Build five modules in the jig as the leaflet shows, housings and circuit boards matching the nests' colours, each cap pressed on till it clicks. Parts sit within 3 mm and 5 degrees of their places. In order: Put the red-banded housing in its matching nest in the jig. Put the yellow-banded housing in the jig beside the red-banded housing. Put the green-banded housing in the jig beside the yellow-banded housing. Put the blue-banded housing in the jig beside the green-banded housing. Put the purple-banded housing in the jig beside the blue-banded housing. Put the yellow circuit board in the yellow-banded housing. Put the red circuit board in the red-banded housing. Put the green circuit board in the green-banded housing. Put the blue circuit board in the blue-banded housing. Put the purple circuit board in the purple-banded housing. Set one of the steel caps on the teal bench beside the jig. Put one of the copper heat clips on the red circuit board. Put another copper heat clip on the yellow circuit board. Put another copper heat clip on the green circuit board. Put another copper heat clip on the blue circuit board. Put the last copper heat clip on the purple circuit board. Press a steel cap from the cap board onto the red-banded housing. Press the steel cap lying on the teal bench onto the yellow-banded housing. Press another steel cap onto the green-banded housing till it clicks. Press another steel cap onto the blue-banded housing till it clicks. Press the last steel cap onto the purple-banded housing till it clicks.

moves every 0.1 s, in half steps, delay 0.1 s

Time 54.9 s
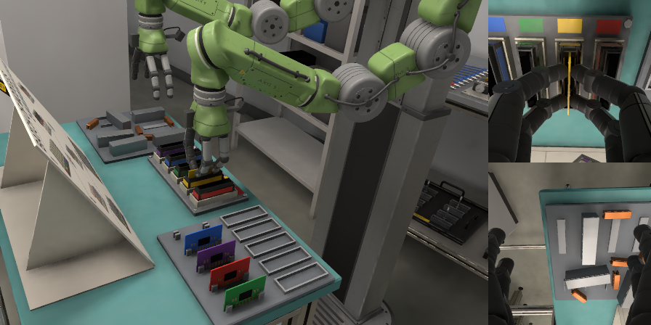C530 R450611530500600500554500416126t518426647i518574647m482574647r482426647e523568546 L491621446500600501553501415005t518510645i518489645m482490645r482509645e564579461

Lt500504501r500509501
Lt500502501m500498501r500503501
L503488501
L503468501m500501500r500498500
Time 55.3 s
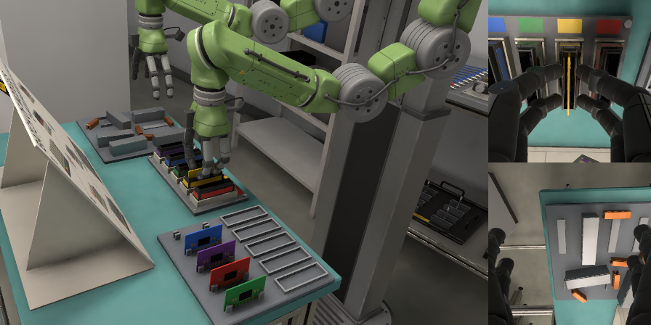C530 R450611530500600500554500416126t518426647i518574647m482574647r482426647e523568546 L491620446499600501553501415012t518514646i518486646m482485647r482516647e564578461

L505464492
L508472476r500499500
L513484446
L521494413
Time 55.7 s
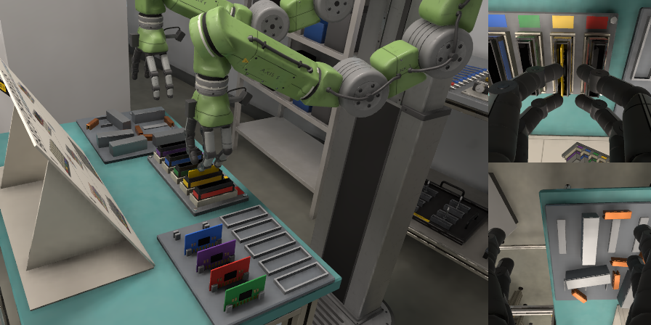C530 R450611531500600500554500416126t518426647i518574647m482574647r482426647e523568546 L492614440499600501553501415013t518514647i518486646m482485647r482514647e564575458

L527498390
L530500379
L529498375497500499500
L530498376
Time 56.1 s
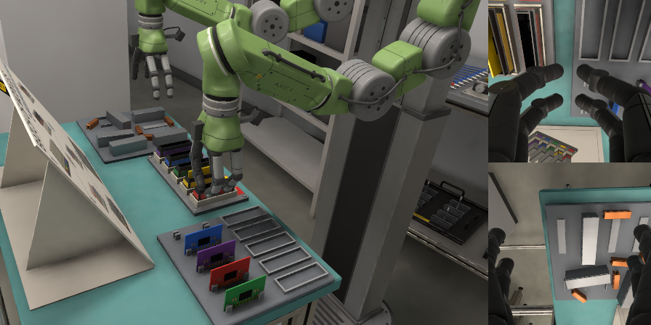C530 R450611530500600500554500416126t518426647i518574647m482574647r482426647e523568546 L498614414500600502553502415013t518514647i518486646m482485647r482514647e564573448

L530498376
L529500377e490476443
L526498389496502500500
L523496410
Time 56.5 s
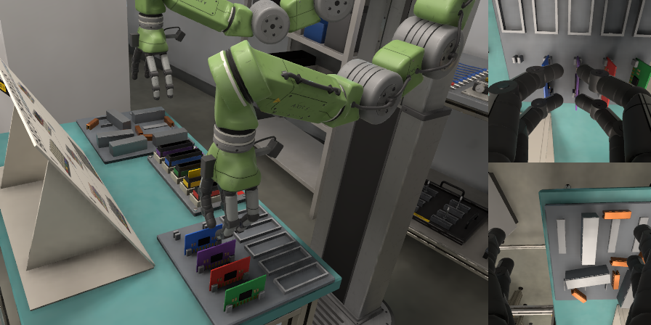C530 R450611530500600500554500416126t518426647i518574647m482574647r482426647e523568546 L504614388500600501552501415013t518514647i518486646m482485647r482514647e562568436

L515502441
L507510474
L503510493
hold
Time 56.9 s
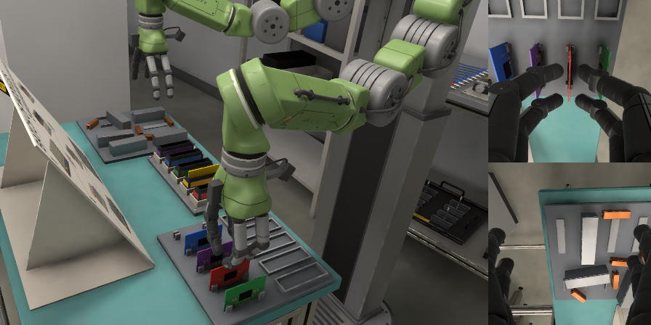C530 R450611530500600500554500416126t518426647i518574647m482574647r482426647e523568546 L506616379500600500552500415013t518514647i518486646m482485647r482514647e561567432

hold
hold
L503500501
hold
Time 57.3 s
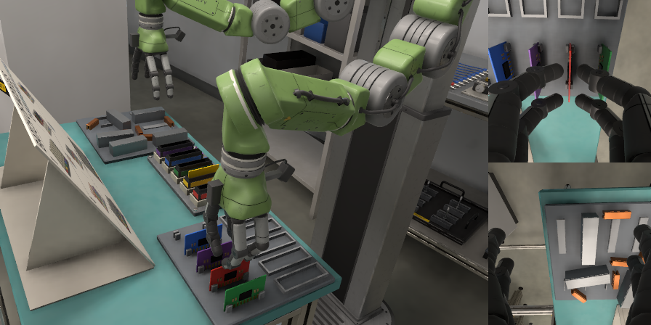C530 R450611530500600500554500416126t518426647i518574647m482574647r482426647e523568546 L506616379500600500552500414013t518514647i518486646m482485647r482514647e561567432

hold
hold
hold
L501514502
L501528502500498500500
